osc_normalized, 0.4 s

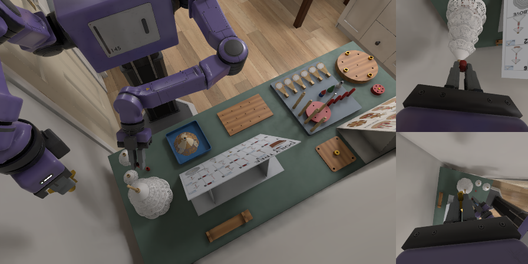R 601 -205 588, 9 -17 -98, -88 -47 0, 10. L 513 -132 283, 63 -30 -71, 44 90 1, 16. Camera 768 14 973, -38 10 -92, 39 92 -6

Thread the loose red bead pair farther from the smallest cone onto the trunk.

[0.000, 0.000, 0.000, 0.000, 0.000, 0.000, 1.00, 0.258, -0.155, 0.419, 0.002, 0.002, -0.340, 0.99]
